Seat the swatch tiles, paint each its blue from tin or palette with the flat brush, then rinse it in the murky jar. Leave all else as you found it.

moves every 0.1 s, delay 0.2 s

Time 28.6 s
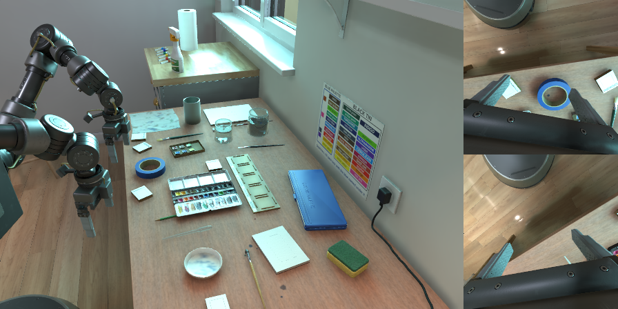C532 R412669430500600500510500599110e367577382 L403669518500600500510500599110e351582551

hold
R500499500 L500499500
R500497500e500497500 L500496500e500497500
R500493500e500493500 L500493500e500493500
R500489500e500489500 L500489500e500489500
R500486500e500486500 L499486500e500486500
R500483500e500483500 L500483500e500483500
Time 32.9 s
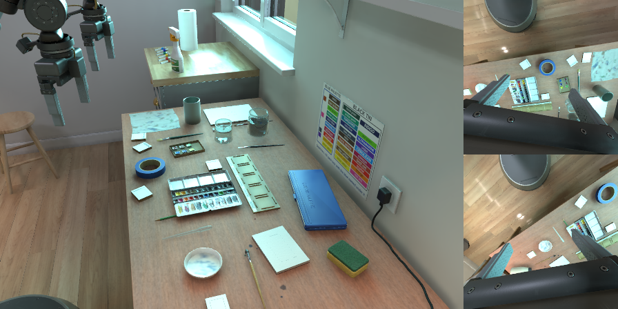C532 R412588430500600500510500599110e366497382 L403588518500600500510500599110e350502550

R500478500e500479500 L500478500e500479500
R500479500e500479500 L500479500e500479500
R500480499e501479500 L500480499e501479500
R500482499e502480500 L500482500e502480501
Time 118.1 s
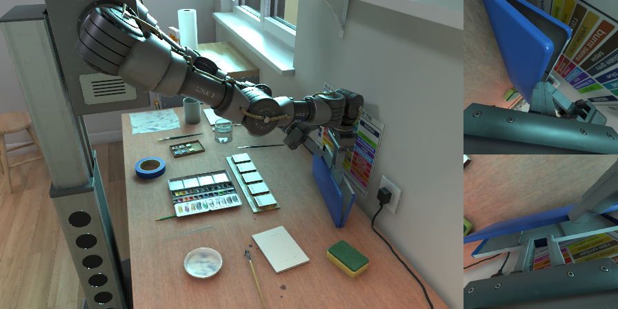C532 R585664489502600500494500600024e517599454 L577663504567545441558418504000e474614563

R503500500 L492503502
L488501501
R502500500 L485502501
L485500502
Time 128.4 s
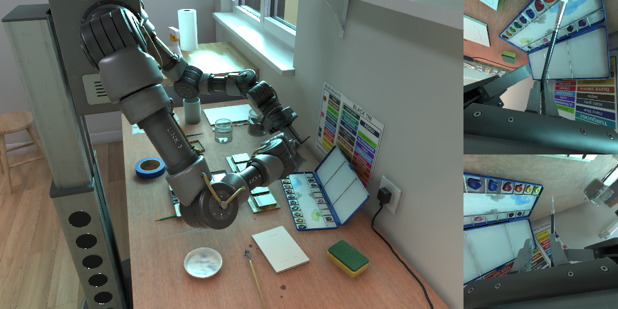C532 R552660498536557574433460563030e489627396 L557653502556556439574498567004e462623570

R498495500503495502500 L499492491493513502500
R498496500502496502500 L499494494495509501500
L499497497497505501500
hold
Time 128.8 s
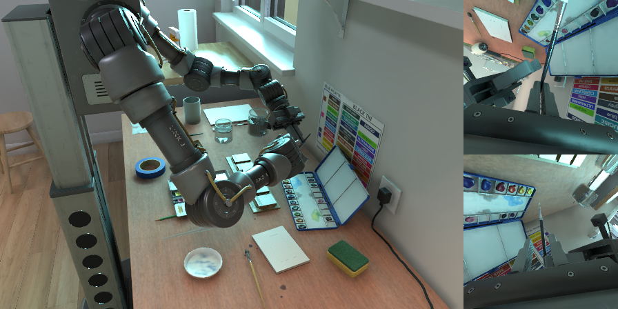C532 R551658498527554580429455555030e492625395 L557649497540549422587507549004e471615570

hold
R499499500501500500500
hold
R500500500
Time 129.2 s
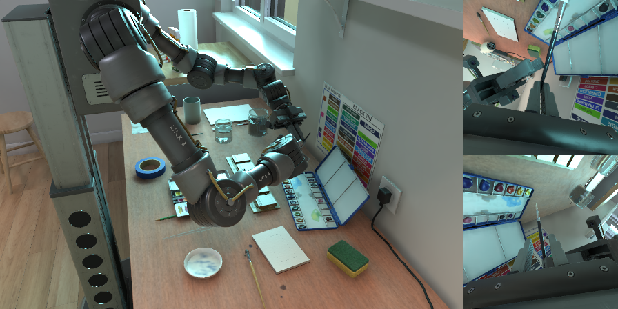C532 R551657497525554581429454553030e493624395 L557648496536547419589509545004e473613569

hold
R501502504
R502505509
R503508513
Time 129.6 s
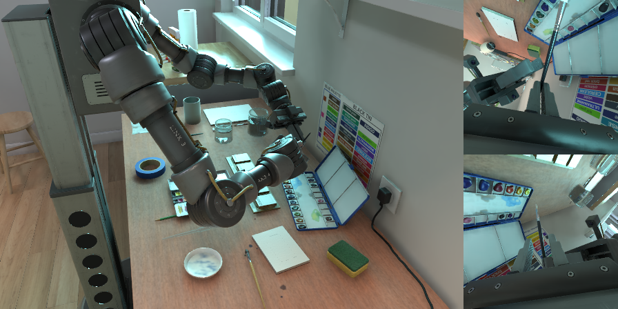C532 R551657497525553581429453553030e492625395 L557648496536547419589509545004e473613569

R505510516
R505510516
R504509515499500500500
R503507510
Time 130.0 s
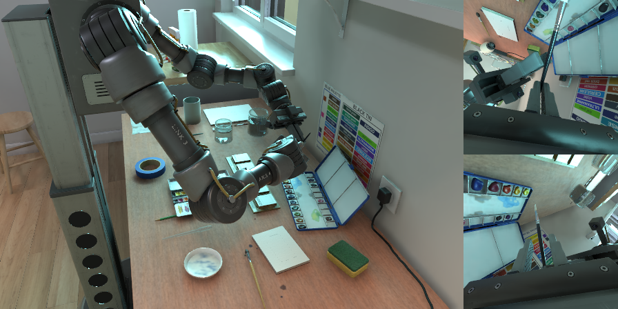C532 R552660502525553581429453552030e493626399 L557648497536547419589509545004e473613569

R502503505
hold
hold
R500500499500500500470
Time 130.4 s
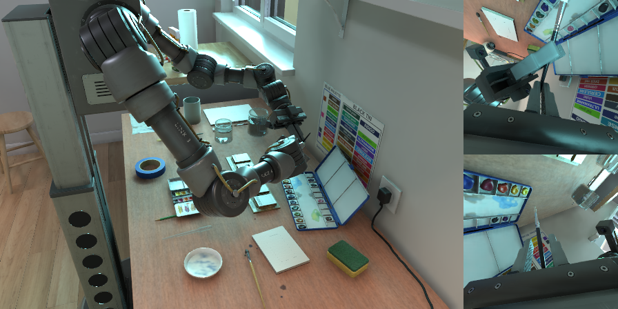C532 R554663507525554581429454553030e494626404 L557648497536547419589509545004e473613569

hold
hold
hold
hold
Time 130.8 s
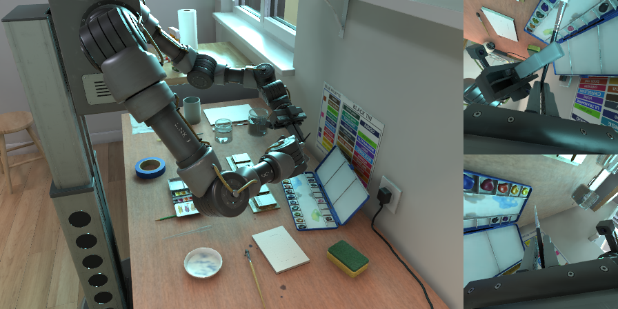C532 R554663506525554581429454553007e494626404 L557648497536547419589509545004e473613569

hold
hold
hold
L500500500501500500522
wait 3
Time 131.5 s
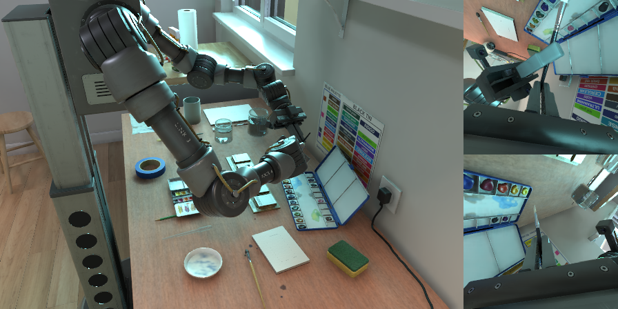C532 R554663506525553581429453553006e495626404 L557648497536547419589509545010e473613569

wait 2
L498497505
L494492514
L489493523502497498500
L485499530505492494500
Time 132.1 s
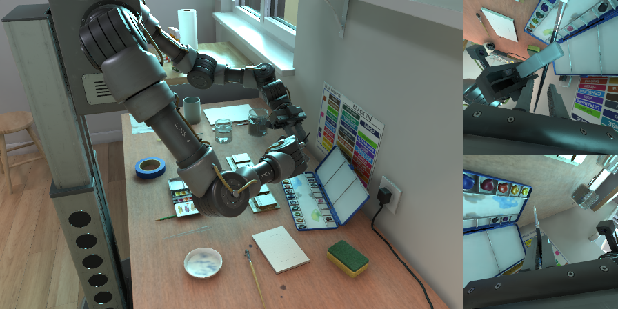C532 R554663506525554581429454553006e495626404 L557648497536547420589509545026e473613570

R499499501 L479504535505489491500
L475503540501489488500
L474499544496495491500
L478494549492502496500
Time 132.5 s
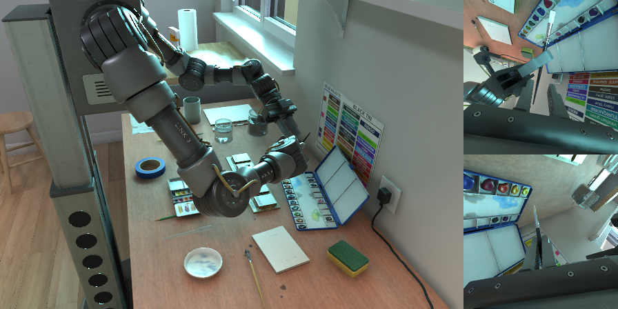C532 R554663507525554581429454553006e495626404 L551647509546549426585500553026e461620579

L487491552492507502500
L495493553496509508500
L501494546500509511500
L503495536503507510500
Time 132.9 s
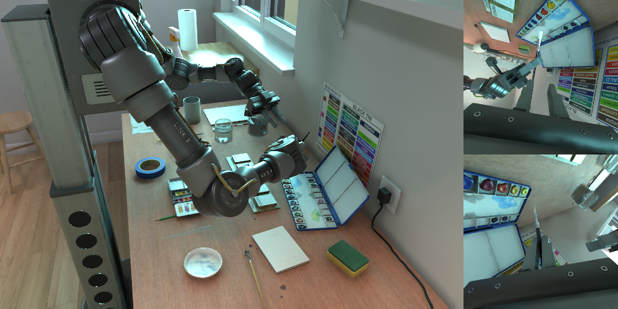C532 R553663507525554581429454553006e495626404 L542645528550540423584499554026e448622592

L502497522503505506500
L501499510
hold
hold
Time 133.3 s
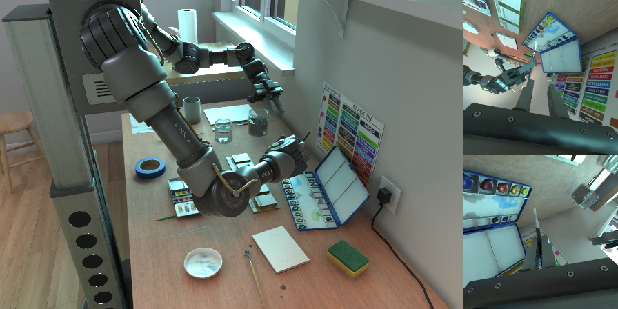C532 R554663507525554581429454553006e494626404 L543643543537546419589508545026e457610601

hold
L500500500500500501500 B499500497
B495500490
B488500478
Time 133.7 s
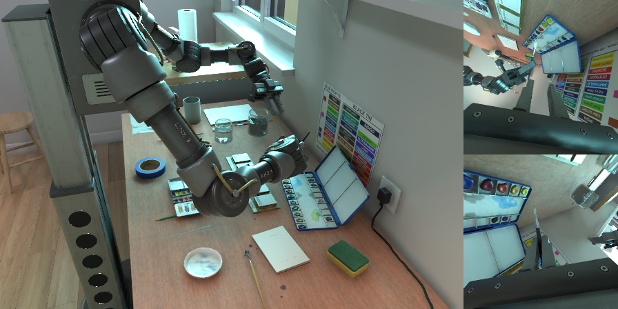C532 R554663507525554581429454553006e494626404 L543643544536547419589508545026e457609601

R499499498 L499499498 B482501466
B476501454
R498499497 L499498497 B471501445
R499500498 L499499498 B467502437
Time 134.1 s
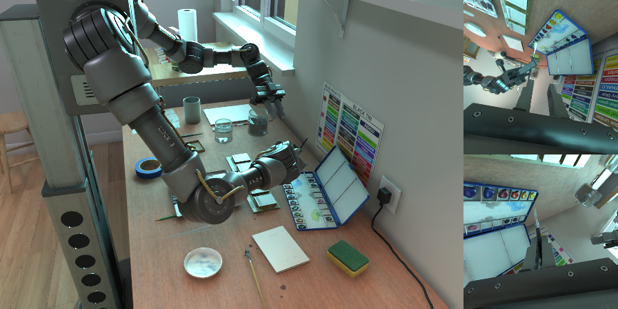C532 R550663495531554579433454558006e486626399 L542644533530547417592509538026e460609597

B463502429
L500500499 B459503423
B458503422
B457503418
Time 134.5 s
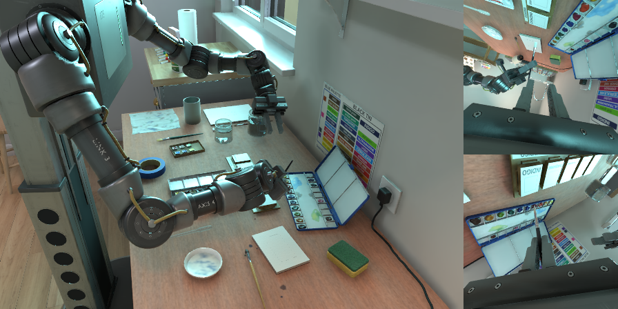C532 R536663465545554572445454569006e457626383 L536644504513547413597509520026e467609584

R499499500 B457503419
B458503421
B459503422
B462503429
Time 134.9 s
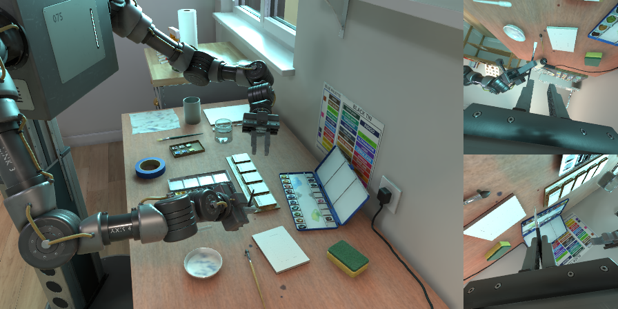C532 R511663433560553559462454580006e416626372 L520643470493547412600509497026e472609564

L500500501 B465503435
B470502445
R502500501 B475502455
L503501502 B480501464
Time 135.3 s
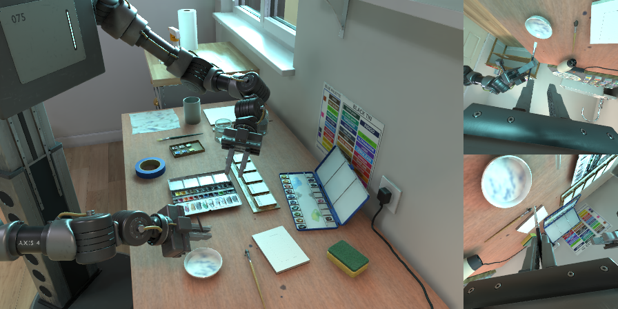C532 R483663410571553545480454586006e376626370 L499643445475547415597509476026e472609546

R502501501 B486501474
R501501501 B492501486
R502501501 L501501501 B497501496
B500501506
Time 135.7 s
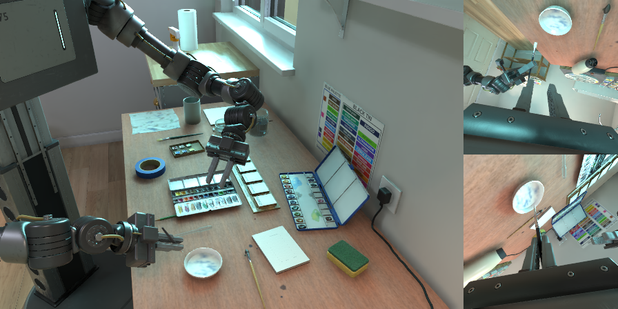C532 R469663402575553538488454588006e356626373 L489643436467547418594509468026e471609537

B501501513
B501501521
R499499501 L500499501 B500501528
B500501535
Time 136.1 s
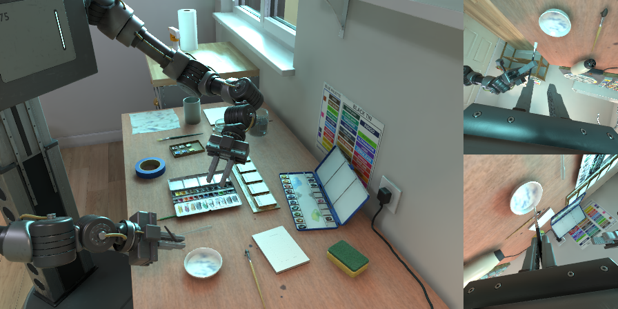C532 R472663405574554540486454588006e357626373 L490644439469547417595509470026e470609539

R500500501 B500501543
R501500501 L500500502 B500501549
B500501556
B500501561
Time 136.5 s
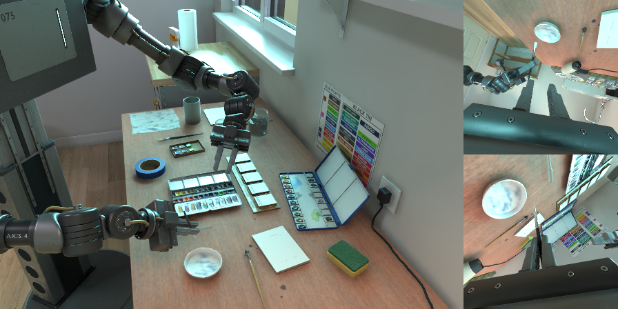C532 R480663419570553548477454586006e368626374 L494643454478547415598509480026e464609550

R500499501 B500501567
L500500501 B499501571
B499501575
B499501580
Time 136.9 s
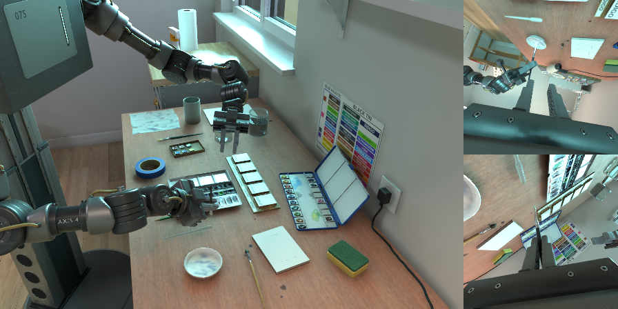C532 R491663443560553560462454580006e388626379 L498643481494547412600509498026e452609569

B500501583
B500501585
L500500500500499500500 B499501586
R499500500 B499501588
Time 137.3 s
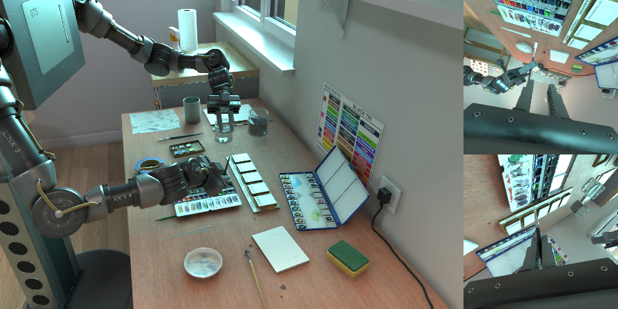C532 R497663477544554572444454569006e411626391 L496643516514547413597509521026e431609590

L499499500 B499501590
B499501590
R500500501 B499501587
B499501587
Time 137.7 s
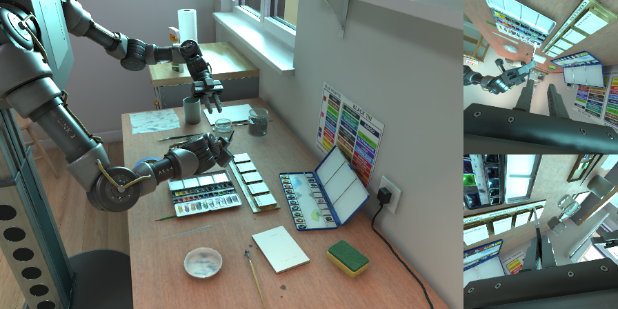C532 R495663514525554581429454553006e434626409 L484643552536547420589509546026e402609607

B499501585
B499501582
B499501578
B499501574
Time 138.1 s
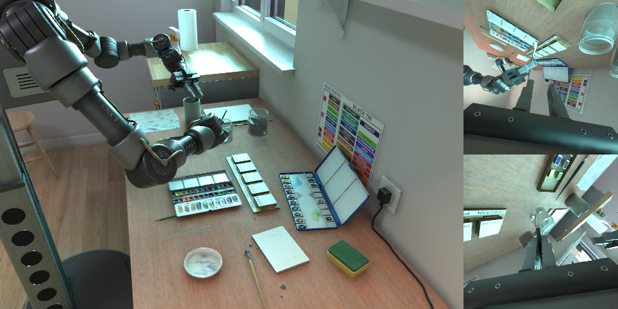C532 R484663549504554584418454533006e451626432 L464643582555547431575509566026e371609616

B499501571
B499501566
R500499499 L500500499 B499502559
B499502553
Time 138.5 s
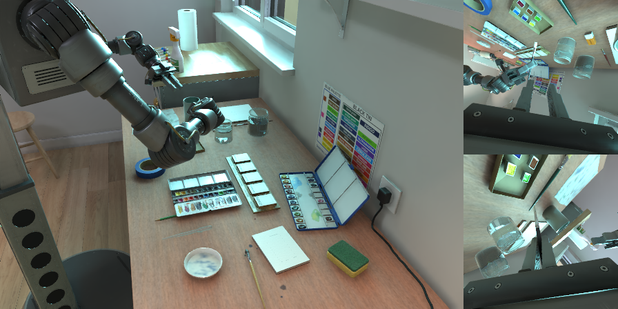C532 R468663576486554583413454515006e460626455 L442643604568547444559509580026e343609617

R501500499 B499502548
R501500499 L501499499 B499502541
B499502533
R501500499 B500502527
